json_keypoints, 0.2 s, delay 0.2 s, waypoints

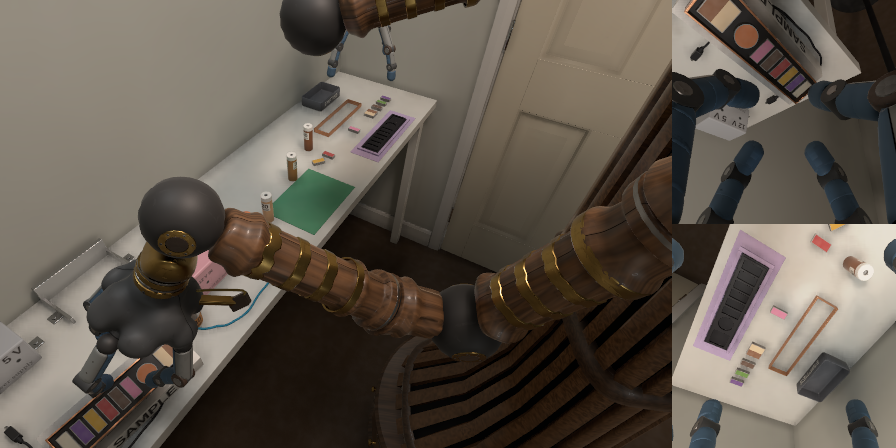R 449 -596 1065, 3 0 -100, 78 -62 2, 195, tips 0 -110 179, 109 0 179, 0 109 179, -109 0 179. L 695 270 1001, 42 16 -89, -86 39 -34, 63, tips 0 41 179, 41 0 179, 0 -41 179, -42 0 178. Base. Camera 395 495 1548, 6 -69 -72, -99 -12 3
{"right": {"points": [444.5, -596.9, 1184.7, 364.1, -529.6, 1062.2, 533.0, -663.2, 1067.4], "thumb": [0.0, -109.6, 178.9], "index": [109.4, 0.0, 179.0], "middle": [0.0, 109.4, 179.0], "ring": [-109.4, 0.0, 179.0]}, "left": {"points": [644.1, 250.8, 1108.4, 659.6, 285.9, 987.4, 730.5, 253.8, 1015.5], "thumb": [0.0, 41.1, 178.5], "index": [41.2, 0.0, 178.6], "middle": [0.0, -41.2, 178.6], "ring": [-41.7, 0.0, 178.4]}, "base": [0.0, 0.0, 0.000]}

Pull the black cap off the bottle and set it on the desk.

{"right": {"points": [451.3, -582.1, 1180.9, 374.4, -515.6, 1059.2, 535.3, -646.5, 1062.8], "thumb": [0.0, -101.6, 178.9], "index": [101.4, 0.0, 179.0], "middle": [0.0, 101.4, 179.0], "ring": [-101.4, 0.0, 179.0]}, "left": {"points": [636.1, 251.0, 1108.2, 655.4, 280.9, 986.3, 725.1, 247.9, 1017.6], "thumb": [0.0, 41.3, 178.6], "index": [42.1, 0.0, 178.6], "middle": [0.0, -42.2, 178.6], "ring": [-42.1, 0.0, 178.6]}, "base": [0.1, -0.2, 0.000]}
